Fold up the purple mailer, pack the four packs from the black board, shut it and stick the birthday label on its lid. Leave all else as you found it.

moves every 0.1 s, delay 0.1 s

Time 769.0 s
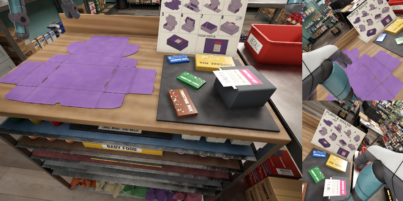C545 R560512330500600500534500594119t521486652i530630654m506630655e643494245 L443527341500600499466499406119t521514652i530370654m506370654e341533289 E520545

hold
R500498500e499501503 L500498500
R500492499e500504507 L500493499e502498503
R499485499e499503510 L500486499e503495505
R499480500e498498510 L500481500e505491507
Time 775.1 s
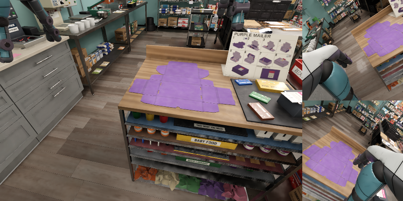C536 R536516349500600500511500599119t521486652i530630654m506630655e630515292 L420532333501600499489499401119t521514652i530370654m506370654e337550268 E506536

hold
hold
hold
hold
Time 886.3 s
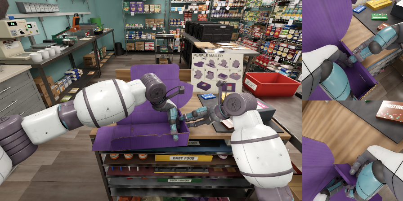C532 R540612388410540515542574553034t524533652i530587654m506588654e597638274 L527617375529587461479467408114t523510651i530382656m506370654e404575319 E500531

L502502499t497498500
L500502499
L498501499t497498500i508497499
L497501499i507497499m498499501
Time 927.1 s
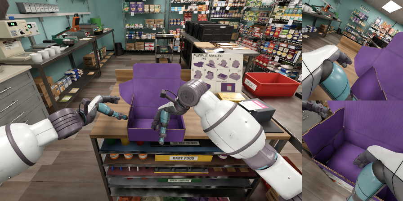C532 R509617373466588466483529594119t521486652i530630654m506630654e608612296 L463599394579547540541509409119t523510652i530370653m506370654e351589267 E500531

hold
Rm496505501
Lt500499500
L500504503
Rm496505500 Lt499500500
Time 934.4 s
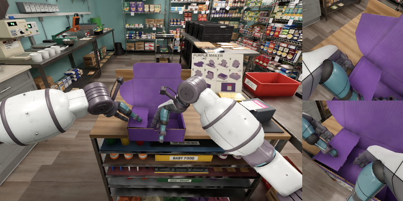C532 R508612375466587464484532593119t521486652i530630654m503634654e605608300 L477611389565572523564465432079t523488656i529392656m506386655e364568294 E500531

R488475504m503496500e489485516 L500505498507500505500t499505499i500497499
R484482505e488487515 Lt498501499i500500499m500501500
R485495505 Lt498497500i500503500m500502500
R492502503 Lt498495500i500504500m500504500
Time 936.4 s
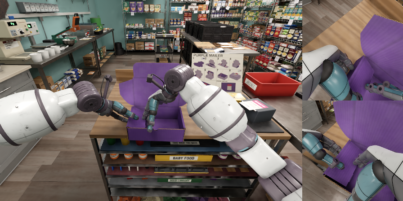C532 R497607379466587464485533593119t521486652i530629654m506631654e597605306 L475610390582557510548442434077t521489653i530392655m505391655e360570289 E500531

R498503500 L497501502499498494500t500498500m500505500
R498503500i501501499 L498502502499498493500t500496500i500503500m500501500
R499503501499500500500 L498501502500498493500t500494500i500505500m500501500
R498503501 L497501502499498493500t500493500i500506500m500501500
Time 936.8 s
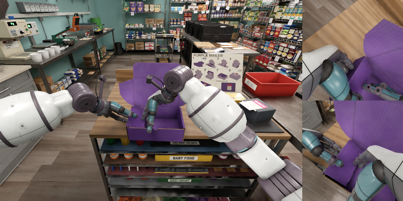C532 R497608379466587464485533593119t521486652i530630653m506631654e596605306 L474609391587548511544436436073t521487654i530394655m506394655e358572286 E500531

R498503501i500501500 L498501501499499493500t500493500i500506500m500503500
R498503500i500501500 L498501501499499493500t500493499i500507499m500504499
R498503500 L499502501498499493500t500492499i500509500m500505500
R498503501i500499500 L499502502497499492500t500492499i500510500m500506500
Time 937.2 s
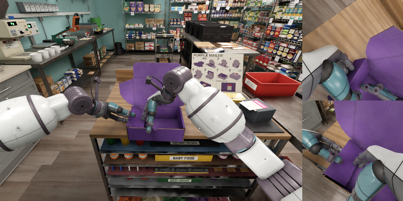C532 R496609379466587464485533593119t521486652i530629653m506631654e596606306 L473609392591539512538431439060t522478653i529398654m506397654e357574284 E500531

R495506501i501498501 L499501502497499492500t500492499i500510500m500506500
R491509500i501496501 L499501501497499492500t501491499i500511499m500507499
R488510500i501495501 L499502501497500492500t501491498i500511498m500507499e498503496
R486508500 L499501502497500492500t500491498i500511498m500506499
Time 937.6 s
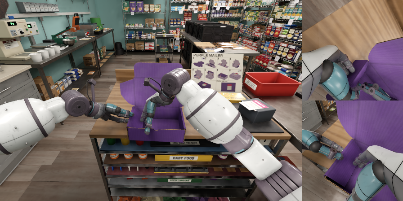C532 R494612379466586463485533593119t521486652i529625654m506631654e594607306 L472610392595529513531424443041t522468652i529408654m506405654e356576282 E500531

R486505500 L499501502498500495500t499509502i501499501m500502501
R485503500i502499501
R485501500i502497501 L502500500i501494501
R485501499i503497501 L505500499i500498500
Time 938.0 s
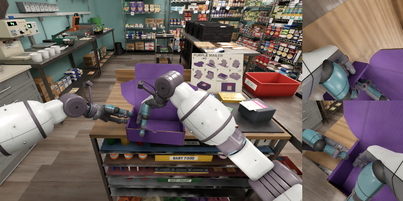C532 R488614380466587464486534593119t521486652i527622655m506631654e590608308 L471610393596524512527421444044t521473653i530409655m505408654e356577281 E500531

R484503499 L508500499
R483503498i505498501 L510500499i500501500m501501502
R485504498i507498502 Li500501500
Ri510497502
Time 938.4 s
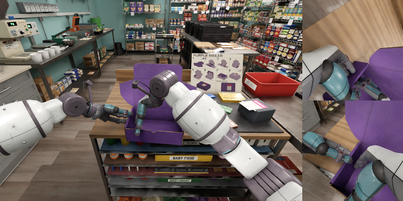C532 R485613381466587466489533594118t521486652i520619655m506631654e587607309 L471610393596526513529422445047t521475653i530408655m506407653e356576282 E500531

Ri512499501 Lm500502503
Ri513501500 Lm500503503
Ri513501501
Ri511497502 L510501500500501497500
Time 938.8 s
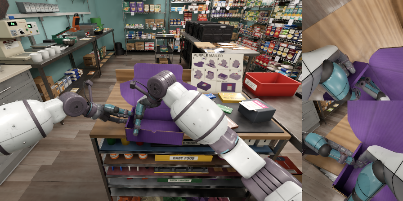C532 R484614380466587465488533594118t521486652i526618656m506631654e587608309 L471610393596526513529422445046t521475653i530409655m506408655e356576282 E500531

Ri512498501
Ri513503499
R495501497i513505498 L508501500498503498500t500499500i500501500m501503501
R499500496i513504499 L507502502496507501500
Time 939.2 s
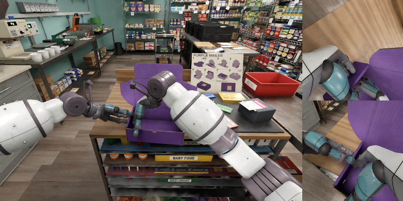C532 R484614380466587465489533594118t521486652i528618656m506631654e587608309 L471610393596526512528422445046t521475653i530409655m506409655e356576282 E500531

R502500496i512501500 L506503504494510503500m500502500
R502500497i510499501 L505504504494512503500t500495499i500503499m499502499
R500500497i507498501 L504505503495511503500t500491498i500505499m499501499
R498500498i504499500 L502507501499506503500t501488498i500507499m500501500
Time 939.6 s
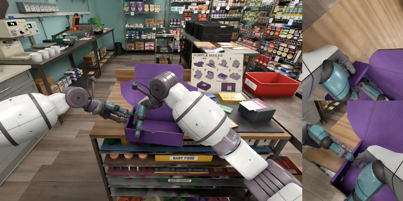C532 R486615379466587464487534593119t521486652i536620656m506631654e588608308 L471611394595531496525419447039t521472653i530412654m506414653e361576288 E500531

Ri502502499 L501508500501503503500t501492499
L500511499501503502500t500492499m500501501
Ri500500501 L501512500
R498501501i500498501 L501513500501501502500t498492498i499501500m500500501
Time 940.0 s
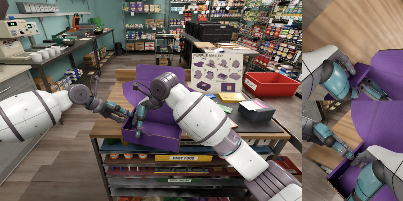C532 R486615379466587463486534593119t522486652i536621656m506631654e588609308 L471612395594534492525420445036t525472653i530416653m506415653e362576290 E500531

Ri499500500 L500512499t497492498i499499500m500499500
Ri499503498 L500511499t496493499i500497501
R500500500i501505498 L500509500500499502500t495491499i500498501
R504500500i500501500 L499507500501498504500t495487498i500501500
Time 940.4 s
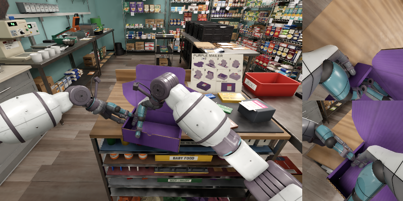C532 R485615379466586463485534593119t522486652i534621655m506631654e588609308 L471614395593535492525421444041t527476654i530415654m506414654e362576290 E500531

R507499500i499499501 L498504499502497506500t496485497i500503499m500501500
R509499500i497501500 L497504499502497507500e497489501
R507499500i496507498 L496504500502498505500t496486498i500501500e497492500
Ri497508498 L497504501501499503500
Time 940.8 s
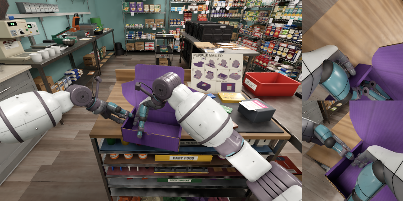C532 R488614378466586463485533593119t522486652i532623655m506631654e591609307 L470614395591542497533424444036t526472653i530417653m506415654e361573290 E500531

Lt497490499
Lt497492499i500499500m500499500
L500501501500500500500t497493499
Rt499501500
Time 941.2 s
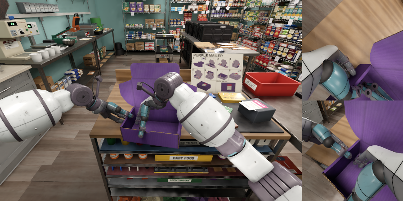C532 R488614378466586463485534593119t522485652i530630654m506631654e591609307 L470614395590543497534425443035t525471653i530417654m506415654e361573290 E500531

Lt497492499i500502500m500502500
hold
hold
Lt498495499i500501500
Lt498497499i501500500m500499500
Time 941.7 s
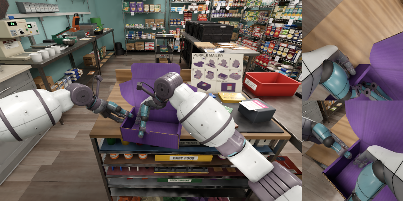C532 R488614378466586463485534593119t521486652i530630654m506631654e591609307 L471613395590543498534425443034t524470653i530416654m506416654e361573290 E500531

hold
Lt498498499i500499500
Lm500499501
Lt499498500i499498500
Rt500501500 Lt498499500
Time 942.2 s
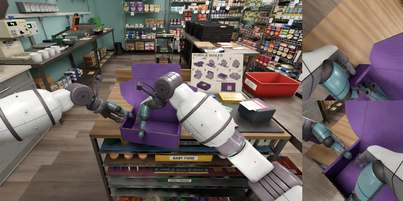C532 R488614378466586463485534593119t521486652i530630654m506631654e591609307 L471613395590543498534425443036t524471653i530415654m506415654e361573289 E500531

Rt500500501 Li500499500m500499500
hold
Rt500499500
Lt499496499
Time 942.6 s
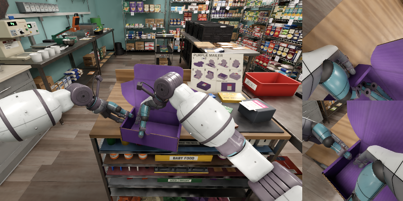C532 R488614378466586463485534593119t521487652i530630654m506631654e591609307 L471613395590543497534425443039t524473653i530413654m506414654e361573289 E500531

Lt499495499i500501500m500501500
L497505499t500495499
R501501501 L496507499t500494499i500502500
L497507499499500501500
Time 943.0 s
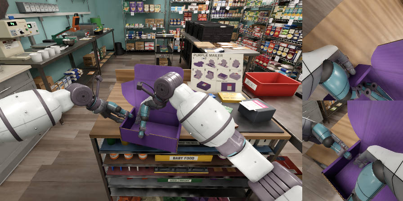C532 R488614378466586463484534593119t521486652i530630654m506631654e591609307 L470614394590543497534425443038t525473653i530414654m506414654e361573289 E500531

Lt496493499
hold
Rt500501500
Lt496494499
Li500499500
hold
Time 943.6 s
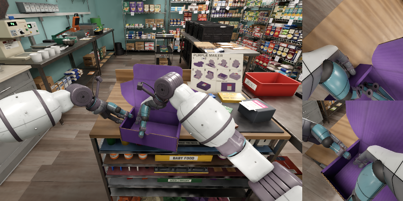C532 R489614378466586463485534593119t522486652i530630654m506631654e591609307 L470614394590543497535425444039t526473653i530415654m506415654e361573289 E500531

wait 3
Rt499501500 Lt496493499i500501500
hold
Rt499501500
Rt499502500
Rt500503500 Lt496494499
Rt500505501 Li500499500
Rt500505501
hold
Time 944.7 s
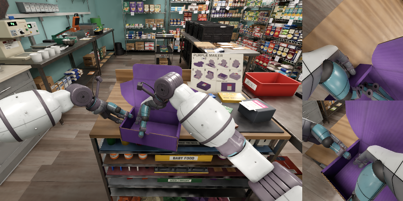C532 R489614378466586463485533593119t522490652i530630654m506631654e591609307 L470614394590543497535425444038t526473653i530415654m506415654e361573289 E500531

Rt500503501
Lt496493499i500501500
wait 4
Rt500502500 Lt496494499
hold
hold
Rt500502501
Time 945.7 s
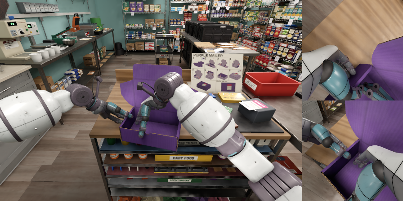C532 R489614378466586463485534593119t522490652i530630654m506631654e591609307 L470614395590544497535425444039t525474653i530415654m506415654e361573289 E500531

Rt500502501 Li500499500
hold
Rt500502500
Li500501500
Lt496493499
hold
Rt500502501
hold
Lt496494499
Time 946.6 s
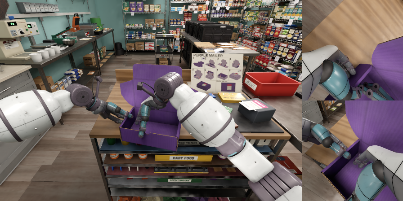C532 R489614378466586463484534593119t522490652i530630654m506631654e591609307 L470614395590544497535425444039t525474653i530415654m506415654e361573289 E500531

Rt500501500
hold
hold
Rt500502500
Li500499500
hold
hold
Lt497494499
Rt499501500 Lt497493499i500501500
hold
hold
hold
hold
Lt497494499
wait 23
Rt500501500
hold
hold
hold
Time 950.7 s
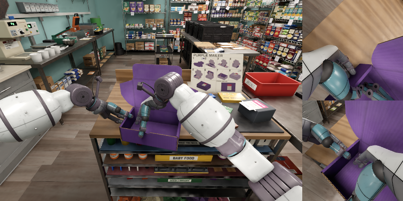C532 R489614378466586463485533593119t522491652i530630654m506631654e591609307 L470614395590544497535425444039t526474653i530415654m506415654e361573289 E500531

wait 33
R505492497 L496496500
R510482493 L492488500
R510471486501501500500t499497501 L487487494500501499500t498496500
R508466479501501499500t499495500 L483491484t498498500i500499500
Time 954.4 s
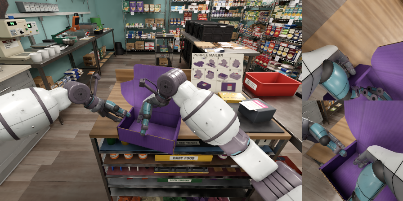C532 R492607375465587464485533593119t522490652i530630654m506631654e594607306 L467611393590543497534425444034t523469653i530415654m506414654e359571287 E500531

R510468473501502498500 L480496474500502497500t498502500i500498500m500499500
R512474470502504497500e517491498 L481499466500504495500t499503500e477497470
R516483466504506496500e530484495 L484503460499506494500e476497466
R519489462505508495500e537480493 L487504457499506494500m500499500
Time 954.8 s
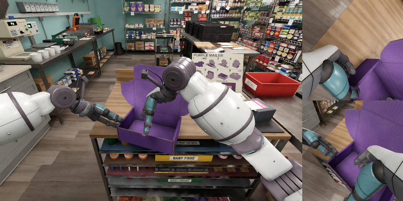C532 R497596363467590471493529596119t521486652i530630654m506631654e603602305 L459610379592538492527423443037t521471653i530413654m506414654e350570275 E500531

R520496459505509495500e539477491 L493505456499506494500
R519500458505509494500e539473491 L499505457499506494500
R517504457505510494500e535472491 L509504463499505494500
R515510458505510494500e530473492 L519504470499504495500
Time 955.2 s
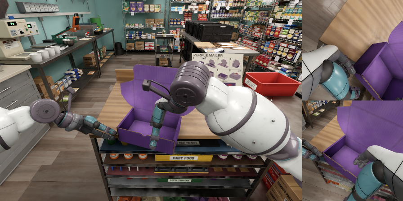C532 R505595345470594484509519598119t521486652i530630654m506631654e619592302 L459611361594530486516421441038t521471653i530413654m506413654e342570263 E500531

R513516463505509495500e523479493 L531504478499503497500
R512522469504508495500e518484494 L536503485499502499500
R510531478503506495500e512496493 L524502492
R509534489503505496500e508507490 L509500500
